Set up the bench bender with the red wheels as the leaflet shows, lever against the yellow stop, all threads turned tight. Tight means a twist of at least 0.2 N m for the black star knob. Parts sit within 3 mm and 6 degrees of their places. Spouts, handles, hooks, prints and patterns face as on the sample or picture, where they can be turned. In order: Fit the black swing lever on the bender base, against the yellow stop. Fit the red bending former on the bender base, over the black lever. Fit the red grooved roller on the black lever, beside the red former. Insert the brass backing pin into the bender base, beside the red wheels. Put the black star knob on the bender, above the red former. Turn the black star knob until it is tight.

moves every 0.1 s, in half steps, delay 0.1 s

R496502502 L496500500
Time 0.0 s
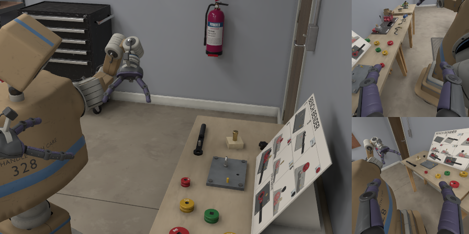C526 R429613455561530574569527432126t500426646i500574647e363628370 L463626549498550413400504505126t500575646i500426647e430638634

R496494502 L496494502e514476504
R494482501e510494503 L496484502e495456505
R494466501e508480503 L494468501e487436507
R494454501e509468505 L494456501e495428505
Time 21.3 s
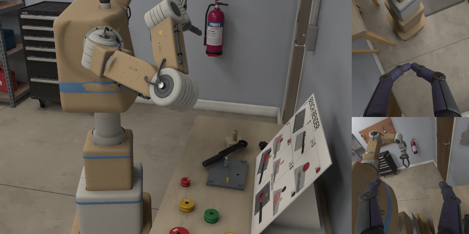C526 R506568569506531595592536482126t500426646i500574647e499583462 L497632704487597479414499551000t500509645i500495646e451542715

R514530516496518552500e513500514
R518540518493524564500e514498516
R520550520490530571500e516496518
R524558521489536577500e518496520
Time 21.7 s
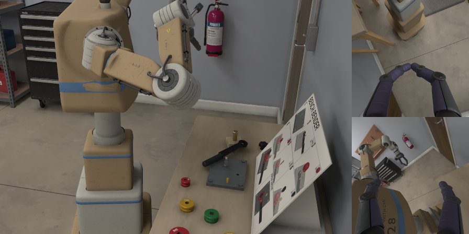C526 R510576573506538592565569468126t500426646i500574647e501581463 L497632704487597479414499551000t500509645i500495646e451542715

R526568517487542581500e518492520
R529578513484550587500e516490520
R529588507484556587500e516488518 L494498497
R532598500482564586500e516490520
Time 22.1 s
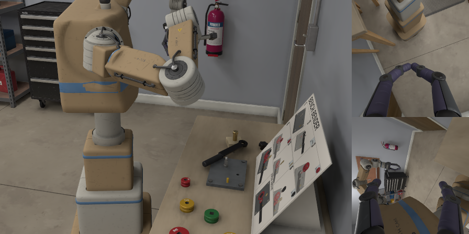C526 R517593577507551586498586449126t500426646i500574647e504578467 L497632704487597479414499551000t500509645i500495646e451542715

R531602490480570582500e514490520
R531608477481576580500e514490520 Le529498491
R530606467479578574500e514488518
R529606455480582566500e512486520 Le525496491
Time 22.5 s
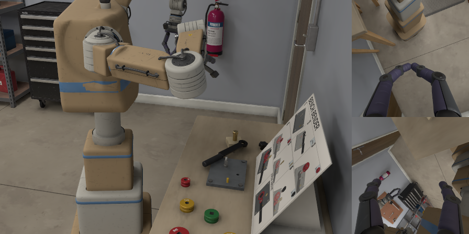C526 R525617574512569572425554461126t500426646i500574647e506575470 L497632704486597479414499551000t500509645i500495646e451542715

R528602447479582558500e512486518
R525596439480582550500e512484520
R524586432481578540500e510486517
R523578426484576532500e507490511
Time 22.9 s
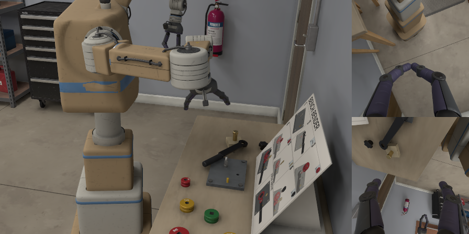C526 R532639561518584551402513512126t500426646i500574647e508572472 L497632704487597479414499551000t500509645i500495646e451542715

R519566428485570526500e508490515
R514552433488562519500e508492515
R513544439488552513500e508494515
R510532449491542509500e508494515
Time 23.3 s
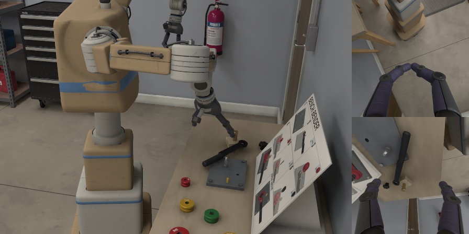C526 R537653546523592532419500558126t500426646i500574647e508569473 L497632704487597479414499551000t500509645i500495646e451542715

R505522460493532505500e507500511
R503512474496520502500e507502511
Re507502511
R496500498
